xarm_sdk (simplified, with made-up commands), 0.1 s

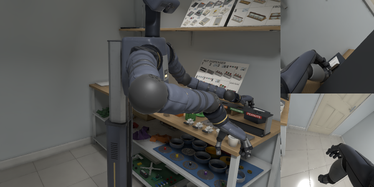R 419 -230 943, 0 0 -100, 97 26 0, 70, tips 15 5 124, 21 89 125, 4 89 125, -12 90 122, -28 92 108. L 626 575 876, 42 37 -83, -70 -45 -55, 0, tips 15 -38 124, 21 -52 126, 4 -51 126, -12 -49 122, -28 -51 110. Base. Camera 306 -1012 1354, -28 92 -26, 95 30 2
right.set_servo_cartesian([419.4, -229.9, 943.3, 179.9, 0.0, 105.0])
right.set_gripper_position(617)
right.move_thumb(15.0, 4.7, 124.4)
right.move_index(21.4, 89.3, 125.1)
right.move_middle(4.0, 89.3, 125.2)
right.move_ring(-12.2, 89.7, 121.6)
right.move_little(-27.7, 91.9, 108.3)
left.set_servo_cartesian([626.4, 575.0, 875.6, -146.4, 3.9, -54.5])
left.set_gripper_position(0)
left.move_thumb(15.1, -38.1, 124.1)
left.move_index(21.2, -51.8, 125.5)
left.move_middle(3.8, -50.7, 125.5)
left.move_ring(-12.2, -49.2, 121.6)
left.move_little(-27.6, -50.9, 109.7)
base.move(0.0, 0.0, 0.0)

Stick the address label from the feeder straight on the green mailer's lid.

right.set_servo_cartesian([419.3, -229.9, 943.4, 179.9, 0.0, 105.0])
right.move_thumb(15.1, 4.4, 124.4)
right.move_index(21.4, 88.7, 125.1)
right.move_middle(3.8, 89.8, 125.2)
right.move_ring(-12.2, 89.5, 121.6)
right.move_little(-27.6, 91.8, 108.7)
left.set_servo_cartesian([627.3, 575.0, 878.0, -146.1, 3.7, -54.5])
left.move_thumb(15.9, -51.8, 119.5)
left.move_index(20.1, -42.9, 122.7)
left.move_middle(3.9, -47.4, 123.7)
left.move_ring(-12.1, -46.7, 121.4)
left.move_little(-27.3, -48.8, 109.5)
base.move(0.3, 0.0, 0.0)
